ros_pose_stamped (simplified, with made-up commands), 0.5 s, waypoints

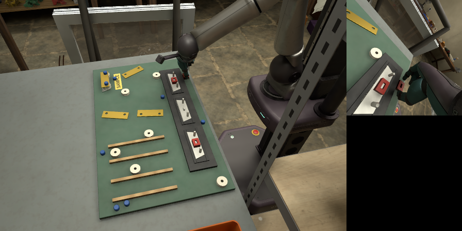R 410 -155 41, -20 0 -98, 1 -100 0, 18, tips 15 24 124, 16 71 125, 7 44 74, -10 40 65, -21 39 59. Base. Camera 655 669 737, -15 -65 -75, -97 23 1
pose: {position: {x: 0.4100, y: -0.1546, z: 0.0409}, orientation: {x: -0.995, y: -0.004, z: 0.103, w: 0.000}}
gripper: {position: 0.0185}
thumb: {thumb_x: 0.0152, thumb_y: 0.0240, thumb_z: 0.1242}
index: {index_x: 0.0156, index_y: 0.0714, index_z: 0.1249}
middle: {middle_x: 0.0065, middle_y: 0.0436, middle_z: 0.0738}
ring: {ring_x: -0.0097, ring_y: 0.0400, ring_z: 0.0653}
little: {little_x: -0.0212, little_y: 0.0389, little_z: 0.0589}
base: {forward: 0.0000, left: 0.0000, turn_left: 0.000}

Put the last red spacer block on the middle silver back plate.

pose: {position: {x: 0.4115, y: -0.1570, z: 0.0289}, orientation: {x: -0.995, y: -0.003, z: 0.103, w: 0.000}}
gripper: {position: 0.0191}
thumb: {thumb_x: 0.0153, thumb_y: 0.0228, thumb_z: 0.1249}
index: {index_x: 0.0155, index_y: 0.0709, index_z: 0.1248}
middle: {middle_x: 0.0065, middle_y: 0.0436, middle_z: 0.0744}
ring: {ring_x: -0.0098, ring_y: 0.0406, ring_z: 0.0658}
little: {little_x: -0.0207, little_y: 0.0388, little_z: 0.0601}
base: {forward: 0.0004, left: -0.0008, turn_left: 0.000}
